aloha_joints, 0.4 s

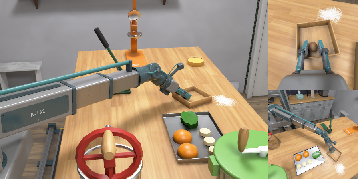R joints -42 84 145 126 -28 -38 -143, 762 545 31, 74 27 -62, 34 -94 0, 30. Torso joints 669. Camera 439 -736 689, 6 90 -44, 100 -8 -1
[-0.728, 1.470, 0.145, 0.126, -0.495, -0.661, -2.495, 0.32, 0.669]

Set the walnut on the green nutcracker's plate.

[-0.781, 1.539, 0.121, 0.103, -0.511, -0.728, -2.501, 0.25, 0.669]
